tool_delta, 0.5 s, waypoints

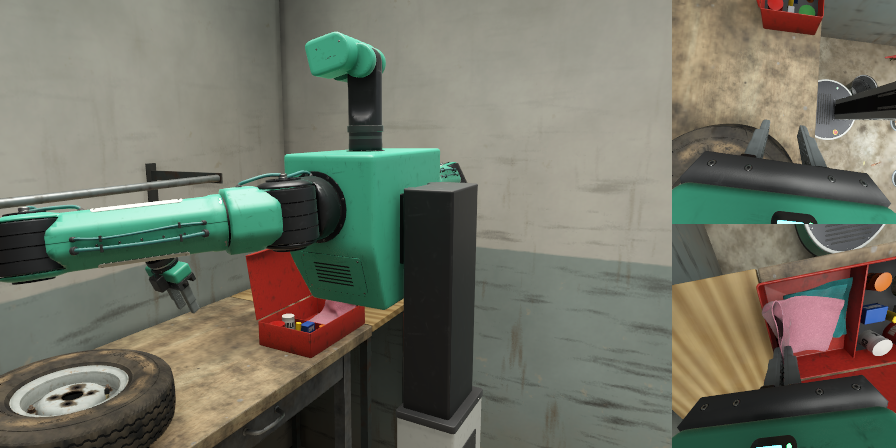R 1 526 1747, -13 99 2, -53 -6 -85, 3. L -364 404 1203, 25 91 34, 80 0 -60, 41. Base. Camera 656, 0 17 98, 100 2 0

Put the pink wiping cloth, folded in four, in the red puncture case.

R501503509510501506497 L500500500500500500500
